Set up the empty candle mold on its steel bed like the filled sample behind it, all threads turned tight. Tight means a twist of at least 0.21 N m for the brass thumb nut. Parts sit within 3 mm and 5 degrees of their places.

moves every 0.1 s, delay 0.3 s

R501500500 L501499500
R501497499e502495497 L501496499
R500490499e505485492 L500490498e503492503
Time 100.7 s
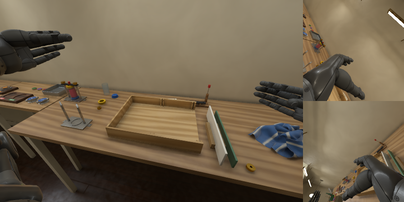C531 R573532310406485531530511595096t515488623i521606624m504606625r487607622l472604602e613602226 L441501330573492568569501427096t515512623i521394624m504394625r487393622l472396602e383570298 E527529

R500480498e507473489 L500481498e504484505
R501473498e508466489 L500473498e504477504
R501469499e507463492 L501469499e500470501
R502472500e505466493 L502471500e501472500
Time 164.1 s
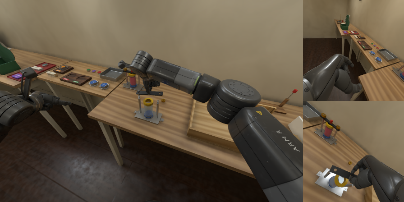C541 R495593374500600500537500593001t515536624i516558625m507546563r490543556l478542551e553551306 L400583344531571563590499457041t515492624i515416625m506457574r490460566l479461559e371587245 E507541

hold
hold
hold
hold
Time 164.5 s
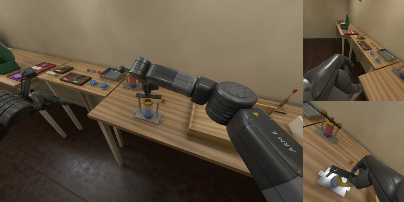C541 R494597374499600500537501593001t515536624i516558625m507546563r490543556l478542551e552552306 L400582344531571563590499457041t515492624i515416625m506457574r490460566l479461559e370587245 E507541

hold
hold
R501498499499500502500
R502497499498501505500
R503496500496502508500e507497499
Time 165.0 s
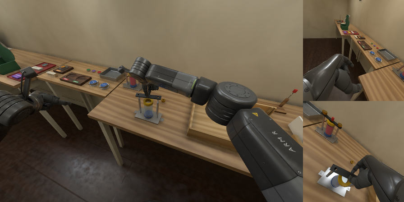C541 R494597374499600500537501593002t516535624i516558625m507546563r490543556l478542551e552552306 L400583344531571563590499457041t515492624i515416625m506457574r490460566l479461559e371587245 E507541

R504496500495503510500e509494499
R504496501496503510500
R504498501496502508500
R502499500497501506500
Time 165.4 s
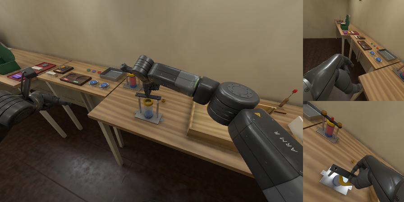C541 R494597374492600496538507592002t516535624i516558625m507546563r490543556l478542551e554553306 L400583344531571563590499457041t515492624i515416625m506457574r490460566l479461559e371587245 E507541

Re501498500
R501499498499500502500e502494500 Le500500499
R501498499500500502500e500492501
R502499499t503520492e500494501
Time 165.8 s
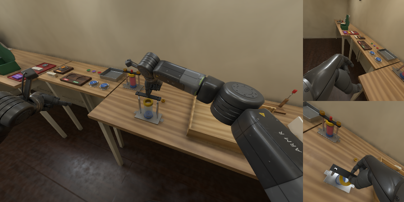C541 R495597375482598491540515591002t516535624i516558625m507546563r490543556l478542551e556552306 L400583344531571563590499457041t515492624i515416625m506457574r490460566l479461559e371588245 E507541

Re500497500
hold
hold
hold
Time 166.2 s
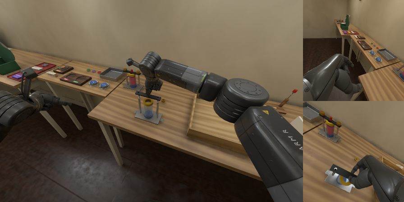C541 R495596375480598491539516590002t515536624i516558625m507546563r490543556l478542551e557549306 L400583344531571563590499457041t515492624i515416625m506457574r490460566l479461559e371587245 E507541

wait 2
R500499499499503500500
R500499499498505500500
R500499499499505500500
R501500499499504500500
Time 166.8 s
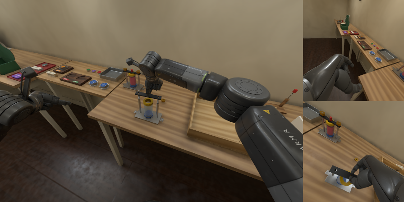C541 R495596375480598491540516590001t514536624i516558625m507546563r490543556l478542551e557549306 L400582344531571563590499457041t515492624i515416625m506457574r490460566l479461559e370587245 E507541

hold
hold
R501499499
hold
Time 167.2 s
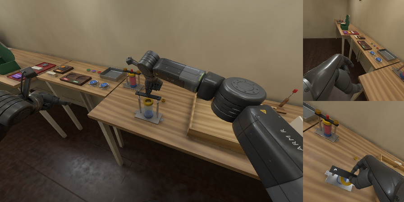C541 R494597375480597490545518587001t514536624i516558625m507546563r490543556l478542551e555549306 L400582344531571563590499457041t515492624i515416625m506457574r490460566l479461559e371587245 E507541

R501499499t506520491
hold
hold
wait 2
R501499499500501500500
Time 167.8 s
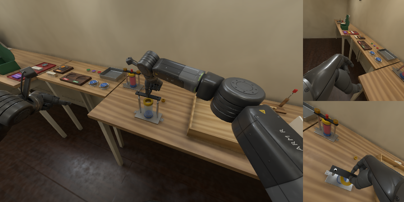C541 R494597375480597490545518587001t515536623i516559625m507546563r490543556l478542551e555549306 L400582344531571563590499457041t515492624i515416625m506457574r490460566l479461559e370587245 E507541

R501500498
R501502498
R501504498
R501505499
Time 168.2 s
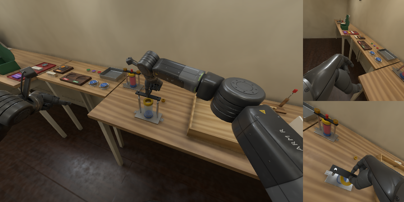C541 R495597375480597490546518587002t515536623i516559625m507546563r490543556l478542551e555549306 L400582344531571563590499457041t515492624i515416625m506457574r490460566l479461559e370587245 E507541

R501505499
R501505499
R501505499
R501505499
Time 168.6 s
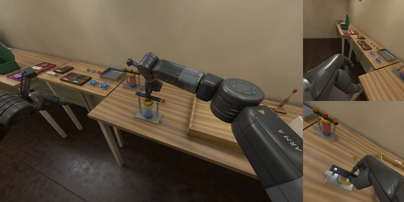C541 R494598375480597490546518587002t515536623i516559625m507546563r490543556l478542551e555550306 L400582344531571563590499457041t515492624i515416625m506457574r490460566l479461559e370587245 E507541

R501505499t504520492
R501505499
R501505499
R501505499
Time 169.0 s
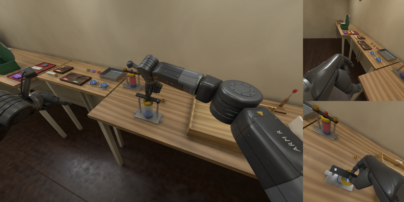C541 R494601375480597490546518587002t516536623i516559625m507546563r490543556l478542551e555551306 L400582344531571563590499457041t515492624i515416625m506457574r490460566l479461559e370587245 E507541

R501505499
R502504499
R502503499
R502502499
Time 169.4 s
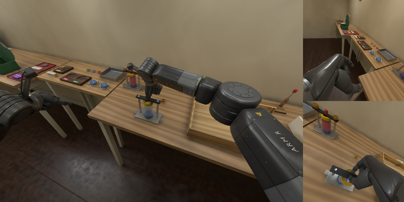C541 R494603375480597490546518587002t516536623i516559625m507546563r490543556l478542551e555552306 L400582344531571563590499457041t515492624i515416625m506457574r490460566l479461559e370587245 E507541

R501499499
hold
hold
hold
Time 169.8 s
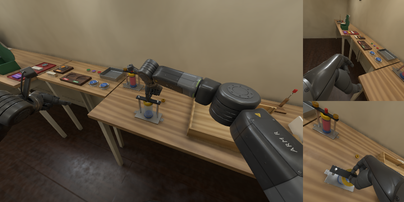C541 R495605375480597490546518587002t516536623i516559625m507546563r490543556l478542551e555553306 L400582344531571563590499457041t515492624i515416625m506457574r490460566l479461559e370587245 E507541

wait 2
Rt503519493
R501498499t501509497i501493498
R501497499t500499500i500501500
R501496499
R502495499t501498500i500502500
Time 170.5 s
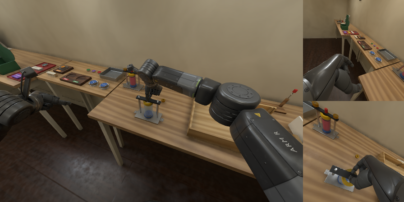C541 R495604375480597490546518587002t516536623i516559625m507546563r490543556l478542551e555553306 L400582344531571563590499457041t515492624i515416625m506457574r490460566l479461559e370587245 E507541

R502492499t501498500i500502500
R503491499t500496500i499504500m500500501r500499501l500500501
R502493499t499493500i499506500m500498504r500498504l500498504
R502496499m500498508l500499503
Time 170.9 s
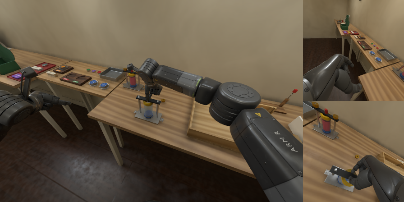C541 R495604375480597490546518587004t516534624i516560625m507546562r490543556l478542551e555552306 L400582344531571563590499457041t515492624i515416625m506457574r490460566l479461559e370587245 E507541

Rt500496501m500499504r500499507l501498505
Rt500498501m500498504r500499505l500500503
Rm500499504r500500504l500500503
Ri500501500r500500502l500500502 E492499
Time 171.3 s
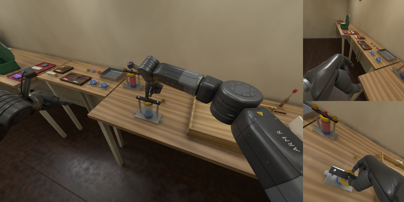C541 R495601375480597490546518587012t515528624i515566625m507544567r490541559l478540554e555551306 L400582344531571563590499457041t515492624i515416625m506457574r490460566l479461559e370587245 E507541

Rr500500502 E468498
Rm499501502 E434496
Rl501500501 E404495
E390494
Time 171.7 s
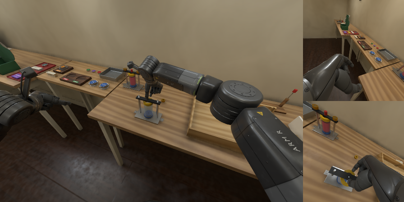C541 R494601375480597490546518587014t515526625i515567625m507542572r490541564l478540557e555551307 L399582344531571563590499457041t515492624i515416625m506457574r490460566l479461559e370587244 E506541

Rm500501501 E397494
Rl500499501 E424496
hold
hold
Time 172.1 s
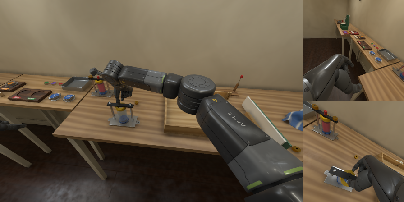C540 R448602366484597484516518597015t515526625i515568625m506543573r490540566l479540559e526552320 L367583306509571570599499488041t515492624i515416625m506457574r490460566l479461559e371587203 E488540

hold
hold
hold
hold
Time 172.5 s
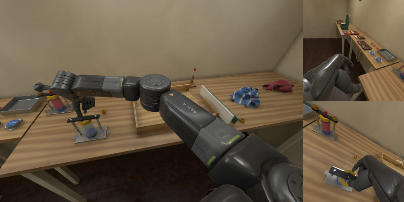C540 R414602348489597481490518598015t515526625i515569625m506543574r490540566l478539560e501552324 L351583270491571570599499514041t515492624i515416625m506457574r490460566l479461559e381588171 E473539

R503498500t500499500i500501500
R510492505501500500500t500493500i500506500
R520485511501501500500
R536479516502504501500
R549479517502506502500
R558483515502507503500
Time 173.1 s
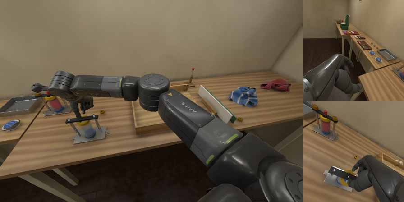C539 R414602348489598481490518598018t515524625i515570625m506544574r490540566l478539560e502552324 L351583269490571570599499514041t515492624i515416625m506457574r490460566l479461559e382588170 E473539

R562486512502508503500
R562490509503508503500
R562492508503509503500
R563494507503509503500
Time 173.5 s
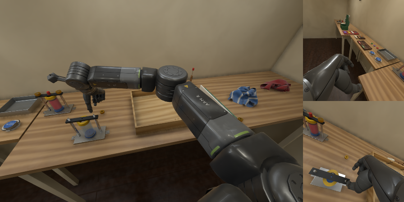C540 R430594354485598485496515599025t515519625i515574625m506544574r490540566l478539560e518548332 L351583269490571570599499514041t515492624i515416625m506457574r490460566l479461559e382588170 E473539

R564495506503509503500
R563497505504509503500
R564498505504509503500
R563499504503510503500
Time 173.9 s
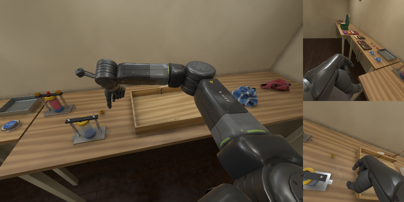C540 R453591358479597491507511599025t515519625i515574625m506544574r490540566l478539560e541547337 L351583269490571570599499514041t515492624i515416625m506457574r490460566l479461559e382588170 E473539

R563499504503510503500
R563501503503510504500
R564501503504510504500
R564502502504510504500
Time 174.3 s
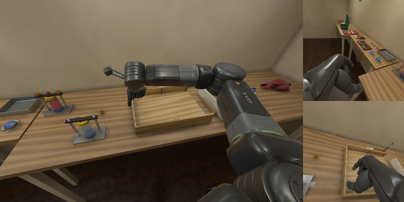C540 R476590360474597499519506598025t515519625i515574625m506544574r490540566l478539560e564548336 L350583269490571570599499514041t515492624i515416625m506457574r490460566l479461559e381588170 E473539

R563502503504510503500
R563504502504510503500
R562504502504511504500
R563504502504511504500
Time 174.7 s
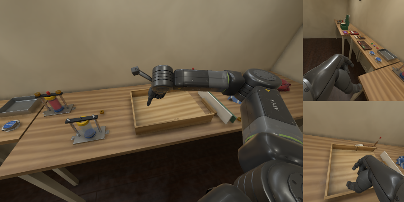C540 R500591362469595508531503595025t515519625i515574625m506544574r490540566l478539560e586550327 L350583269490571570599499514041t515492624i515416625m506457574r490460566l479461559e381588170 E473539

R563505502504511504500
R563505501504510503500
R561506501504510504500
R561506501504511504500
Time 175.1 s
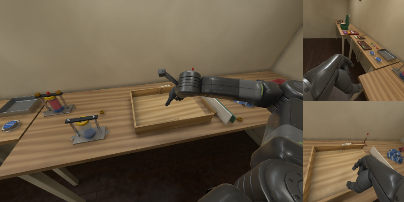C540 R524592363466593517544500590025t515519625i515574625m506544574r490540566l478539560e605553312 L350583269490571570599499514041t515492624i515416625m506457574r490460566l479461559e381588170 E473539

R562508502504511504500
R562508501504511503500e521500447
R561508501504510503500e516501448
R560509501504510504500e512501451
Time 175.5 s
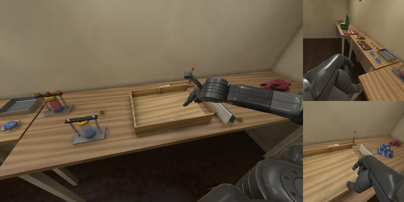C539 R547595364464589527556498583025t515519625i515574625m506544574r490540566l478539560e620553292 L350583269490571570599499514041t515492624i515416625m506457574r490460566l479461559e381588170 E473539

R560510502503510504500e508499457
R560511502503510504500e506499460
R560511501504510503500e503501465
R560512501504510503500
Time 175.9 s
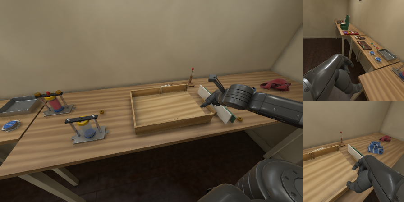C539 R571598365464586537567496574025t515519625i515574625m506544574r490540566l478539560e626552272 L350583269490571570599499514041t515492624i515416625m506457574r490460566l479461559e381588170 E473539

R560513501504510503500
R559514501504510503500
R559516500503510503500e500505482
R558518500503509503500
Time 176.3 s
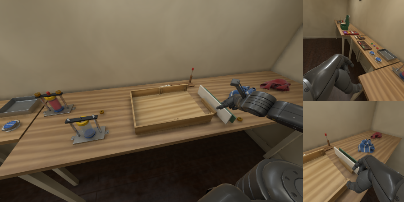C539 R595602365465582545577497564025t515519625i515574625m506544574r490540566l478539560e628553258 L350583269490571570599500514041t515492624i515416625m506457574r490460566l479461559e381588170 E473539

R557520500503509503500
R556523500504509503500
R553525501503508503500
R545527501503507502500
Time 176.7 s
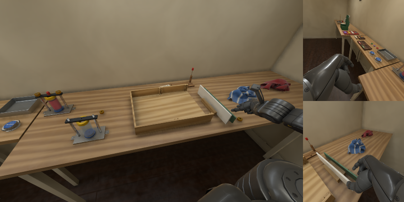C539 R618608366468578553584498554025t515519625i515574625m506544574r490540566l478539560e627554252 L350583269490571570599499514041t515492624i515416625m506457574r490460566l479461559e381588170 E473539

R535528501502506502500
R521524500
R511518500501502500500
R503511500
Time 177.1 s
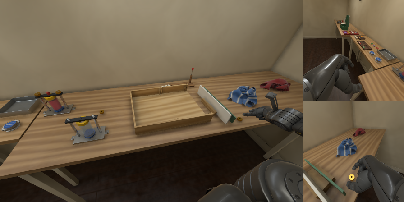C539 R638618366470575560589499545025t515519625i515574625m506544574r490540566l478539560e627556253 L350583269490571570599500514041t515492624i515416625m506457574r490460566l479461559e380588170 E473539

R501507500500501500500
R500503501
hold
R499499501
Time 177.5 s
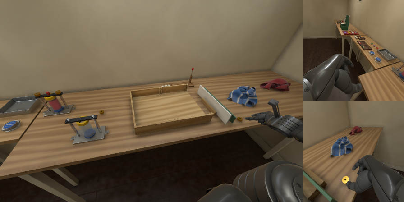C539 R645626366472573562591500542025t515519625i515574625m506544574r490540566l478539560e627561254 L350583269490571570599500514041t515492624i515416625m506457574r490460566l479461559e380588170 E473539

hold
hold
hold
hold
R497499501
